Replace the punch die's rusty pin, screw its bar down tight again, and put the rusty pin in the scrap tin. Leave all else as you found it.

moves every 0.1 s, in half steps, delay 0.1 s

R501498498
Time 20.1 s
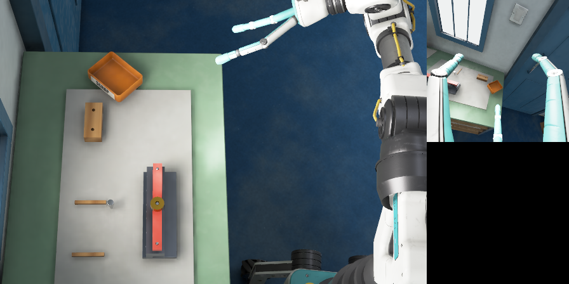C566 R522790442408540501507514599175t500404700i583548700m417548700e621835475

R496504487488504495500t500506500i495497500m505497500
R488514470467510486500t500512500i490494500m510494500
R476528451446518476500t500512500i490494500m510494500
R467538434427524468500t500511500i491495500m509495500
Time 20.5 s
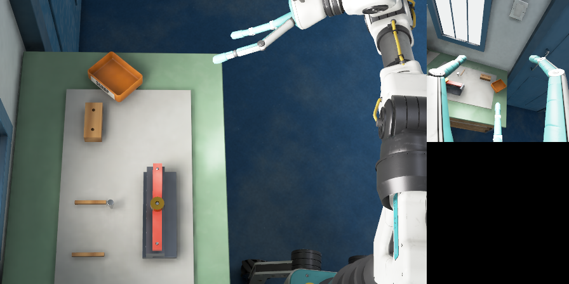C566 R521792439410544500511524596160t500414700i575543700m425543700e621833476

R463546425417532463500t500511500i490495500m510495500
R459548420414536458500t500511500i490495500m510495500
R459550420414542453500t500511500i491495500m509495500
R459552420418546452500t500511500i491494500m509494500
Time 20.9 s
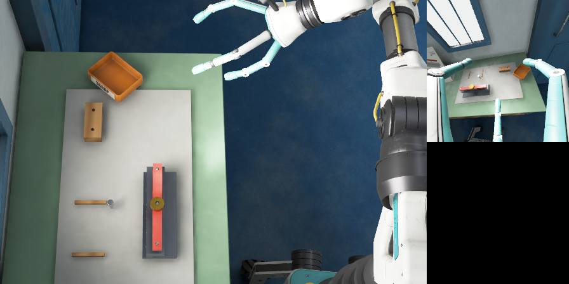C566 R516800429420559492533556576136t500426700i564537700m436537700e619816482

R459554418424552450500t500511500i491494500m509494500
R459556418432556448500t500511500i490494500m510494500
R457556419438562447500t500511500i490495500m510495500
R457558419446566447500t500511500i490494500m510495500e426336473
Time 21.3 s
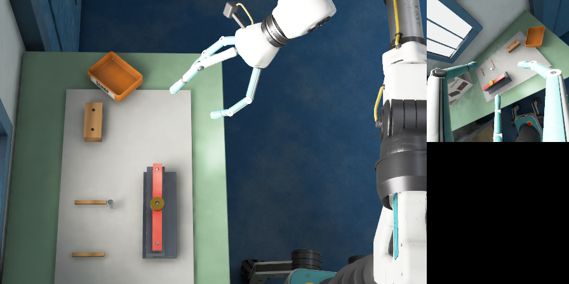C566 R510810415436575482568566533108t500441700i553530700m447530700e614789485

R456558417454570446500t500512500i490494500m510494500
R456560417460572447500t500512500i490494500m510494500
R456562417469576446500t500512500i490494500m510494500
R458562416475578449500t500512500i489494500m510494500
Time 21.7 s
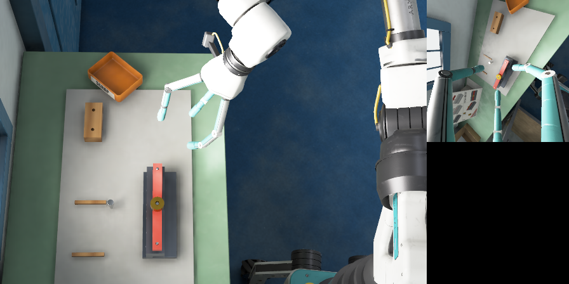C566 R504821401455587481589543484078t500456700i540523700m460523700e598759477

R458564416482580451500t500505500i489494500m511494500
R459564418489582453500t500506500i495497500m505497500e356438391
R459566418498584455500i496498500m505497500e348476395
R459566418504586455500t500507498i493496498m507496498e343520404
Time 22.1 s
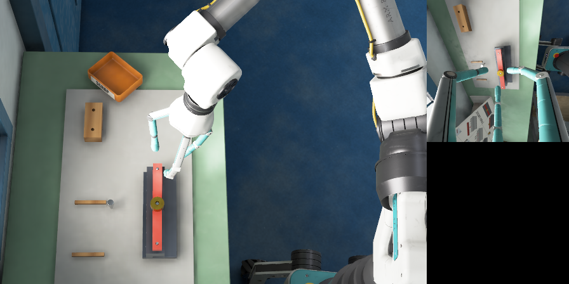C566 R497835387478597488576509435051t500468700i528516700m472516700e574740459

R463562425508578462500t500515496i482489495m518490495e356552422
R470552438510566470500t500499500i501500500m499500500e375582445
R482534457507546481500t500495502i506503502m494503502e414582474
R494516477504526491500e453560494
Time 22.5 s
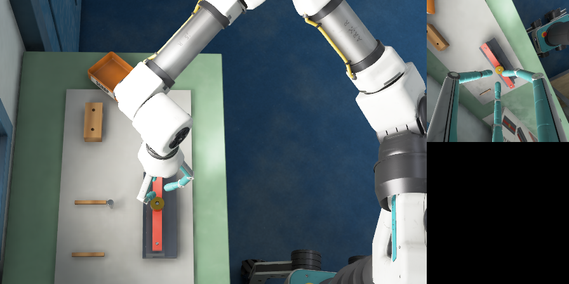C566 R491845375498600499542500409034t500475698i520511698m480511698e549745444

hold
R503498497i501501500
hold
hold
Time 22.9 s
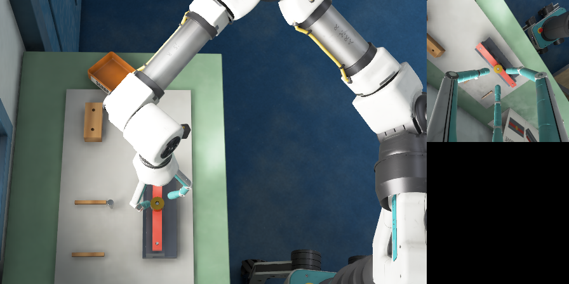C566 R491847374500600500535500406046t500471700i526515700m475514700e543752443

hold
R501498498
R503496495
hold
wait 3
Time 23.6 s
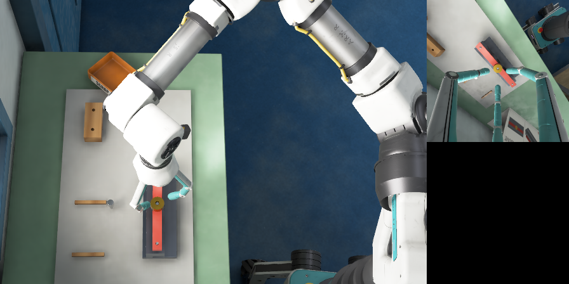C566 R491847374500600500535500406046t500471700i526515700m475514700e543752443

R502498499
R503498503 B500501502
R505498511500502500500 B500502504
R508498521 B500504507
R509496531502504499500 B499506510
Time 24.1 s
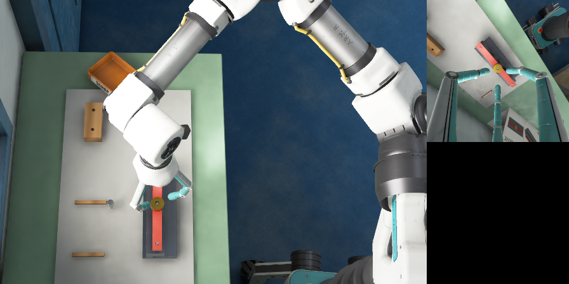C566 R491847373500600500535500406046t500471700i526515700m475514700e543752442

R511496540502506499500 B499507513
R513496548500508500500e531514543 B499508515
R514498556500510500500e535518551 B499509517
R514500567500510500500 B499510519
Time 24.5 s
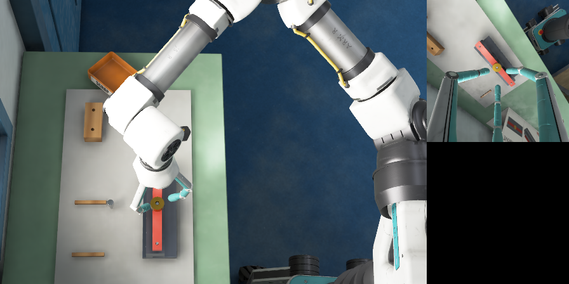C566 R491846372500600500536500407046t500471700i526515700m475514700e543752441

R515498570500510500500 B499511521
R517498576502510499500 B498512522
R517496578502512499500 B498512523
R520498580502512499500e552524560 B498512524
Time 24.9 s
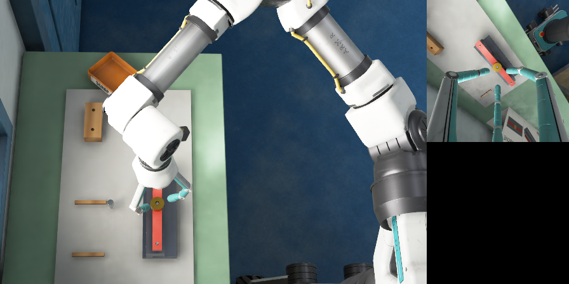C566 R491846372500600500536500407046t500471700i526515700m475514700e544754441

R520498580500512500500 B498512524
R519500582500512500500 B498512523
R520496580500512500500 B499512522
R519496576502512499500 B499511521
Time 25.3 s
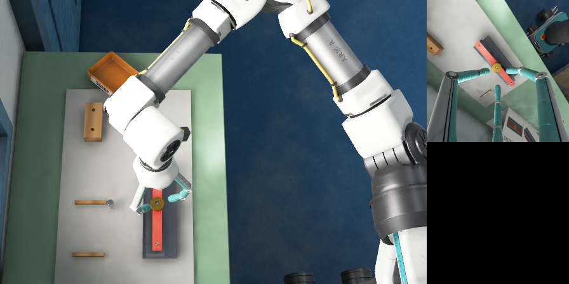C566 R491847372500600499536499407046t500471700i526515700m475514700e545758441

R517498570502510499500 B499511520
R516498564502510499500e544530546 B499510519
R514498556500508500500 B499509516
R511498549500508500500 B499507514
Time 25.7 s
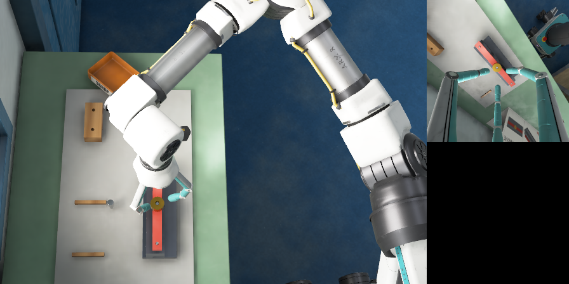C566 R491846373500600500536500407046t500471700i526515700m475514700e547761440

R510498543500506500500 B499506511
R509498533502506499500 B499504509
R506498523 B500503506
R505496511
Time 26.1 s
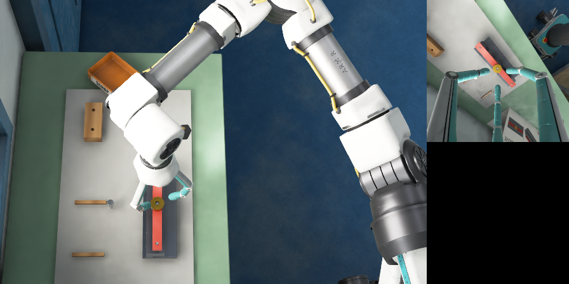C566 R491847373501600499535499406046t500471700i526515700m475514700e549765441

hold
hold
hold
hold
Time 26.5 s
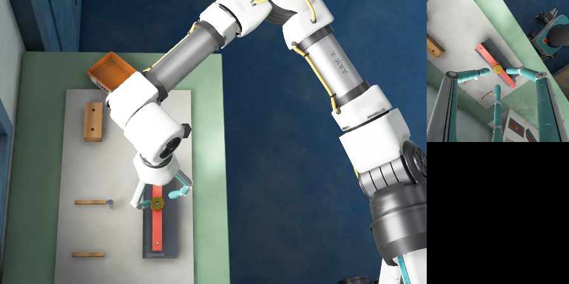C566 R491846374501600500535500406046t500471700i526515700m475514700e549765441

R503516497
R503536497
R503556497
R501562496501500502500
R501558496
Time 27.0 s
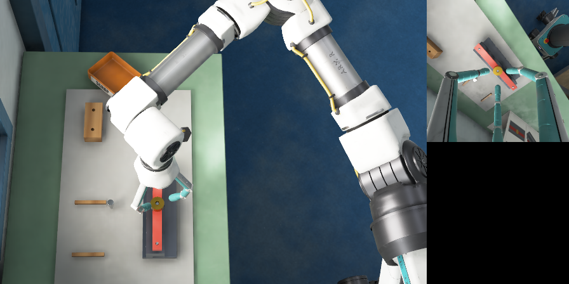C566 R492852374501600500535500406046t500471700i526515700m475514700e548766441

R503548497
R503536497
R503526497
hold
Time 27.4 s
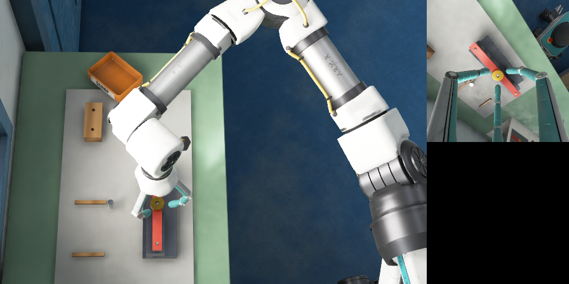C566 R491861374500600500535500406046t500471700i526515700m475514700e547768440

hold
R502500499
hold
hold
hold
